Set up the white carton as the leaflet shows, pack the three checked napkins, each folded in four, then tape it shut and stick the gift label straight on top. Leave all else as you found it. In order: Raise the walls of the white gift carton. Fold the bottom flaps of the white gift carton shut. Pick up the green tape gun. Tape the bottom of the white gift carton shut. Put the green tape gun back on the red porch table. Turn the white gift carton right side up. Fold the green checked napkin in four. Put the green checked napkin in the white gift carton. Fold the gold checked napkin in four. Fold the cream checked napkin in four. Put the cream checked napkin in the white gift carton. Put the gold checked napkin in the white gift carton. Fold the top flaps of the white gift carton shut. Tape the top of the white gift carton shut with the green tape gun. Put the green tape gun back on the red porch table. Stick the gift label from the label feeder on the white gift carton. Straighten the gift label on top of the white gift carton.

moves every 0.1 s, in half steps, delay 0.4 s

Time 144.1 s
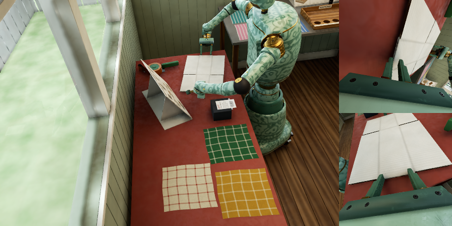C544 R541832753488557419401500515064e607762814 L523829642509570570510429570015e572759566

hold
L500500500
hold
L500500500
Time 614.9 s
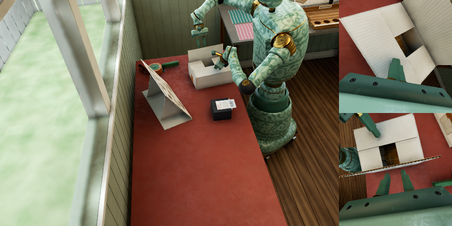C544 R531790713509591460402501479030e570736792 L548806676461580545554479582000e584774580

R507504491
R507504491
R505506491
R505504491e499492498
R505500491e497490495
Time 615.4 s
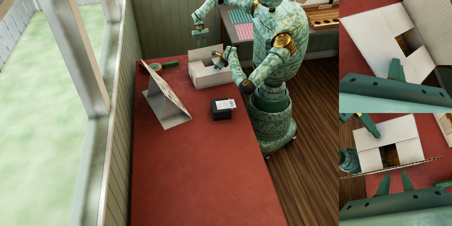C544 R532790712508591460402500480030e570736792 L548806676461580545554479582000e584774580

R503498488e494496492
R503500488
R503500488
R503498488 L501508498
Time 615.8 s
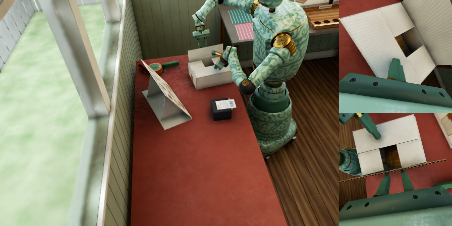C544 R533791710508591460402500480030e570735791 L548806676461580545554479582000e584774580

R501498488
R502500486
R504502487
R504502487
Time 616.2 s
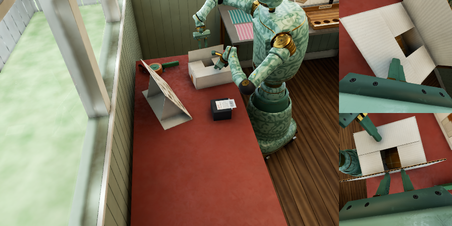C544 R533791708508591460402500480030e569735790 L548806676461580545554480582000e583774580

R504504487500500500500
R502504486
R504504485
R504504485
